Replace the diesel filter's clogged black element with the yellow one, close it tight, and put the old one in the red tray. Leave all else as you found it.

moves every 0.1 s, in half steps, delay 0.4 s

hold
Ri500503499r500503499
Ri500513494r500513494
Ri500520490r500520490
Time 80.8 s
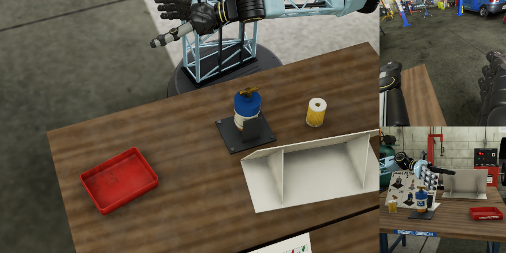C553 R466817585403526504507513599152t500408676i530590678m500590678r470590678e632830633

Ri500527483r500527483
Ri500521485r500521485
Ri500513490r500513490
Ri500507494r500507494
hold
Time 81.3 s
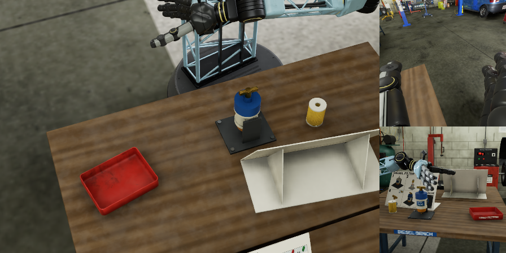C553 R466817585403526504507513599152t500407676i530611668m500590678r470611668e632830633

hold
R507500497503496497500t500504500m500497500
R517500490508490492500t500507500m500493500
R530500484512482488500t500510500m500490500
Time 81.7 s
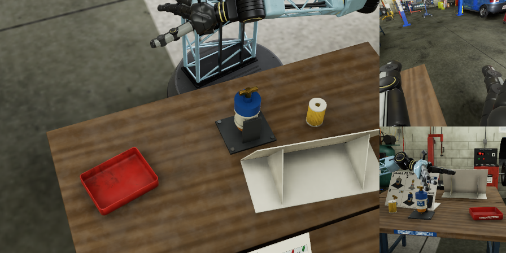C553 R466817585403526504507513599152t500407676i530624657m500590678r470624657e632830633

R539504478517476484500t500510499m500490499
R544504476520474482500t500509499m500490499
R545504473520474482500t500508500m500490500
R545504473520472480500t500507500m500490500
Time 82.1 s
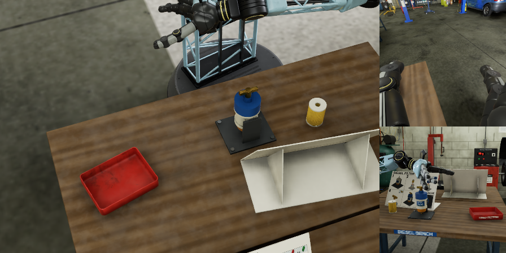C553 R469817583405530498501508600145t500415676i530625657m500582679r470625657e636820636

R543504474520472480500t500506500m500490500
R543506474520472480500t500507500m500489500
R544506472520474480500t500507500m500489500
R544506472520474480500t500508499m500489500
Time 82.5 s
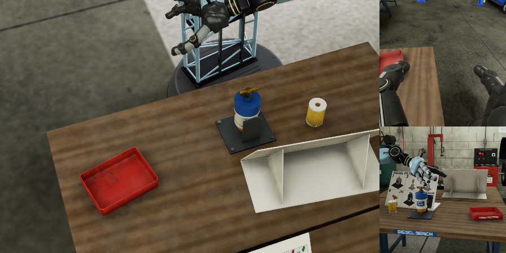C553 R479818577411543486481493598121t500425676i530625657m500569678r470625657e641795644

R543506474520472480500t500509499m500489500
R543506474522472479500t500509500m500495500
R542506472522472479500t500509500m500496500
R542506471520474480500t500509500
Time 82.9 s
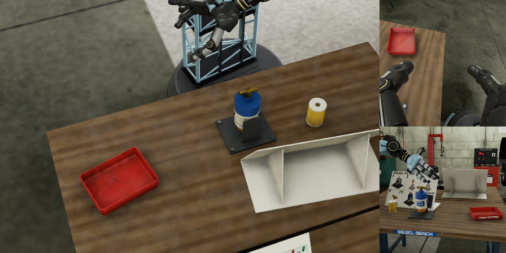C553 R489820571422558477461483590100t500433676i530625657m500556678r470625657e638770652

R542508472520474480500t500509500
R542506472519472478500t500505500i500497503m500486499r500497503
R542506472521472478500t500501500i500500501m500499500r500500501
R540506471522472479500t500502500
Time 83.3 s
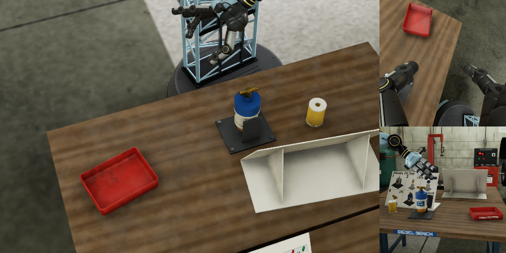C553 R499822565436572473441476577084t500443676i530625657m500550678r470625657e630749656

R542508471520474480500e446452491
R544508472520474480500
R544508472522472479500i500501499r500501499
R542506471522472479500m500501500
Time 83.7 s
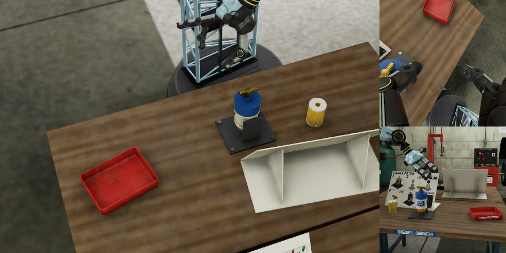C553 R508824559453584474423475559075t500447676i530624658m500546678r470624658e618734657

R539508469519474478500
R542508471519474478500
R542508471522472479500
R542506471522472479500i500502498r500502498
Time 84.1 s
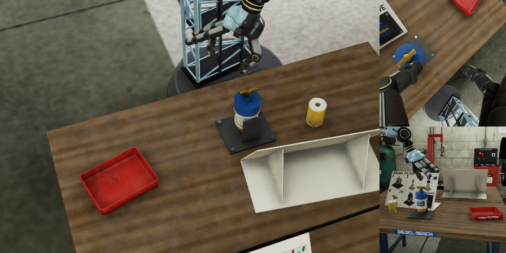C553 R518826553470593480410479538076t500449676i530623658m500548678r470623658e607727654

R543506470522474479500
R536504473518478481500
R528504479513482485500e474512466
R517504488509488490500
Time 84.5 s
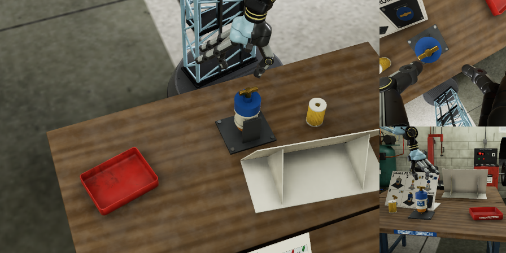C553 R528828547486599490402488516076t500449676i530623658m500548678r470623658e596724646

hold
hold
hold
R498500501i500502498r500502498
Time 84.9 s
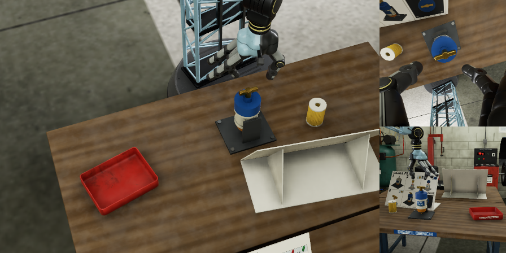C553 R535828542497600500400497502076t500449676i530623659m500548678r470623659e591726639

R479506507t500502500m500497500
R459512516t500505500i500499500m500492500r500499500
R442518522t500501500i500502498m500498500r500502498
R438526523i500505496m500502500r500505496
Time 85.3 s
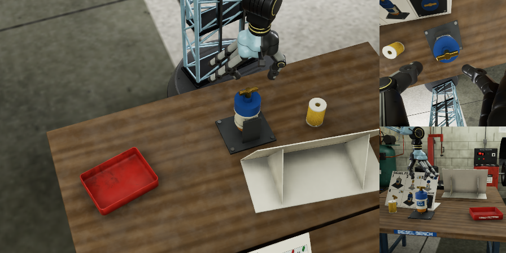C553 R535828542498600500400498502076t500449676i530623659m500548678r470623659e590726639

R443540523i500503497r500503497
R454548519i500504496r500504496
R470554511i500502498r500502498
R483552506e503522477
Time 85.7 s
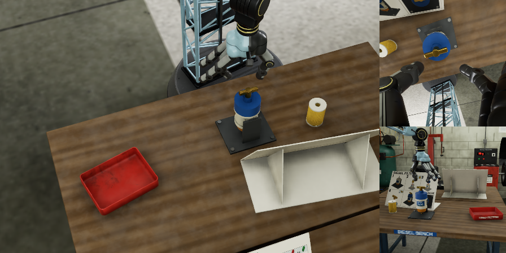C553 R524832546498600500400498502071t500451676i530621660m500545678r470621660e586725637

R485536496
R477514484499502503500
R476502467498504501500
R485500452500504500500
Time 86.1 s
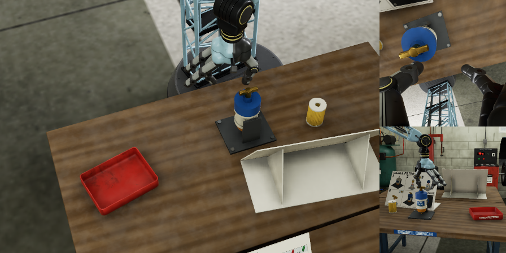C553 R516844549498600500400498502073t500450676i530624657m500547678r470625657e583728632

R508500448500504500500
R532502453
R553500472498504501500
R561500495500504500500
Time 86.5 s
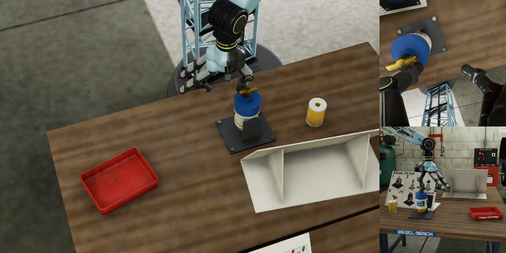C553 R512845543498600500400498504073t500451676i530625657m500547678r470625657e581732626

R556500523500504500500t500497500e539490529
R542498545500504500500t500496500e538480540
R521498556500504500500e525472541
R496498559e509470535
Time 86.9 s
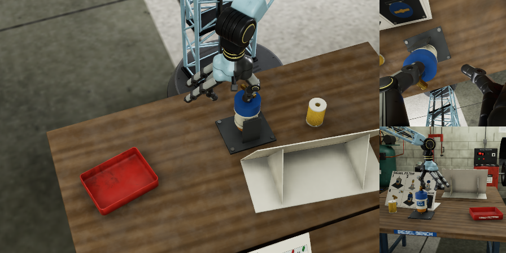C553 R521846536498600500400497506072t500452676i530625657m500547678r470625657e584735626

R469498549500502500500e494476520
R452500535500504500500e481486502
R444500507t500502500e473500484
R444500483502504499500t500503500e471514469
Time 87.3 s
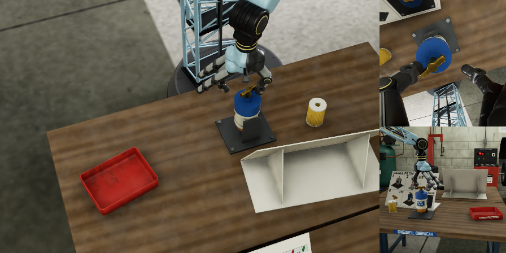C553 R526845547497600500400497509076t500448676i530625657m500547678r470625657e589730634

R459500461t500504500
R479500448500504500500
R507500447t500504500
R531500451500504500500
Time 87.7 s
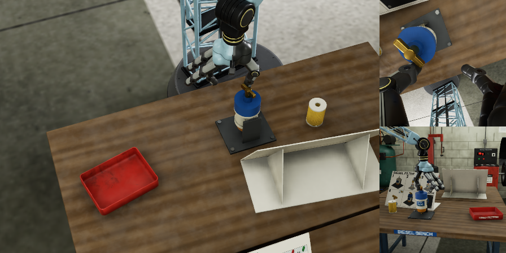C553 R515845550498600500401498512077t500447676i530625657m500547678r470625657e584729631

R550500469500506500500
R559500491t500498500
R559500520498504501500t500496500e543492529
R548498540
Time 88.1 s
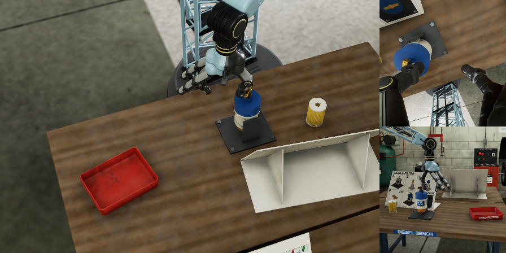C553 R514845539498600501401498514070t500454676i530625657m500547678r470625657e582735625

R524500555500504500500t500495500
R498500560t500497501
R471500552500502500500
R455498537500502500500
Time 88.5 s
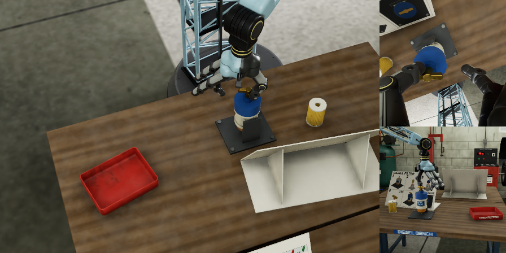C553 R526845541498600500402498517072t500452676i530625657m500547678r470625657e589734630

R446498511503504501500t500502500
R444500488503504501500t500503500e475518469
R458500464500504500500t500504499e478528461
R475498450500504500500t500504499e481530462
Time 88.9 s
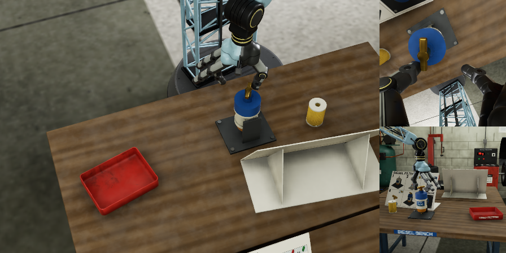C553 R521845552498600500402498520077t500447676i530625657m500547678r470625657e588728635

R502500445500504500500t500504499e492530468
R527502447500504500500t500502500
R548500465498504501500
R561500488498504501500t500498500
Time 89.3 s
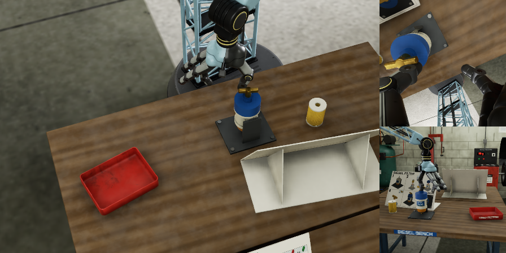C553 R512845546498600501403498522074t500450676i530625657m500547678r470625657e583733628

R560500517500504500500t500496500
R552500538500504500500
R528500553500504500500t500496501
R503498560t500497501e516474537
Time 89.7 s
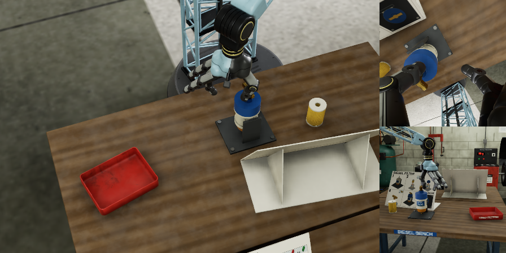C553 R520845539497600501403497525070t500454675i530625657m500547678r470625657e586736626

R475500553500502500500e501478522
R456500539500504500500e487484506
R446498515502504499500e475498487
R443498490502504499500t500502500e470510472
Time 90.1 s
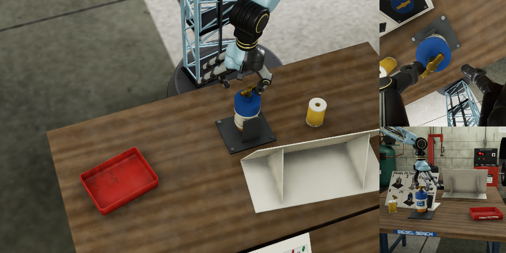C553 R526845549497600500404497528075t500449676i530625657m500547678r470625657e592731634

R456500465t500503499
R472500451500504500500t500504499
R498500446
R525500447500504500500
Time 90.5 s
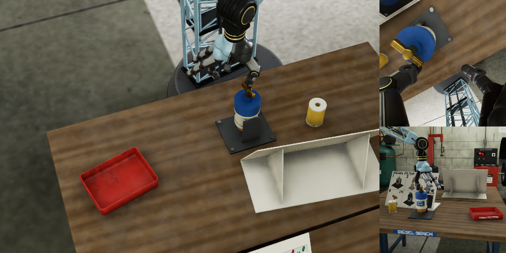C553 R516845552498600501405498531077t500447676i530625657m500547678r470625657e587730632

R547502464500504500500
R561502484498504501500
R560500513498504501500t500497501e543498527
R551498536500504500500t500496501
